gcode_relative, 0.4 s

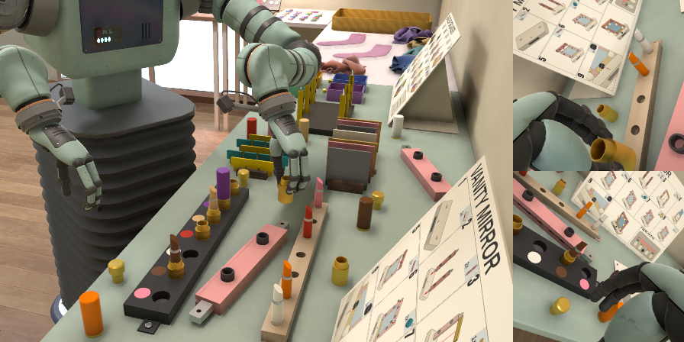R 433 -261 135, 0 0 -100, 98 20 0, 49, tips 12 8 105, 20 70 105, 5 70 106. L 582 37 121, -1 0 -100, -99 10 1, 19, tips 13 -22 105, 20 -54 105, 6 -53 105. Base. Camera 1133 -500 513, -69 58 -43, 64 77 1

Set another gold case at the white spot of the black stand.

T1 G91 G1 X0.0 Y-0.3 Z-0.1 A0.0 B0.0 C0.0 S49.6
T2 G91 G1 X-23.2 Y-90.3 Z-7.5 A0.1 B0.1 C-1.6 S3.4
